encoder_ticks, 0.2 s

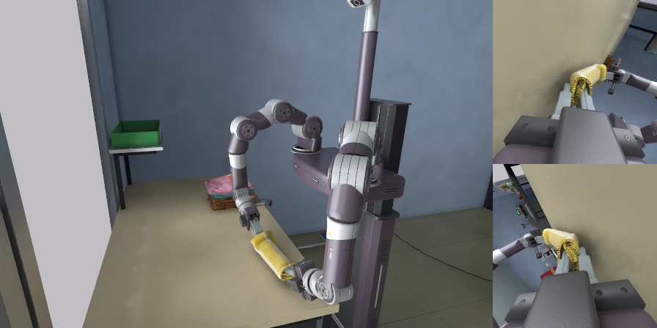R joints -7 63 36 85 -88 -62 96, 343 44 40, -11 87 -47, -13 -49 -86, 18. L joints 48 69 27 80 -133 -65 103, 319 259 39, 10 -88 -47, 22 -44 87, 18. Torso joints 784. Base. Camera 665 966 639, -26 -92 -30, -96 28 0
1970,2769,2459,3010,1044,1345,3142,18,2599,2832,2359,2958,532,1313,3218,18,784,0,0,2048

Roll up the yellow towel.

1969,2767,2460,3012,1046,1350,3143,16,2596,2828,2361,2961,531,1322,3219,16,784,0,0,2048
